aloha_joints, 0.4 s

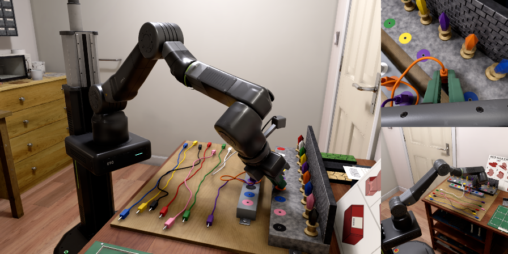R joints 2 66 36 42 74 -91, 793 67 56, 14 64 -76, 98 -21 0, 11. Torso joints 391. Camera 1119 -547 407, -69 66 -30, 69 73 0
[0.038, 1.145, 0.637, 0.730, 1.299, -1.582, 0.10, 0.391]

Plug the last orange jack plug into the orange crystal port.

[0.038, 1.145, 0.639, 0.730, 1.298, -1.583, 0.23, 0.391]
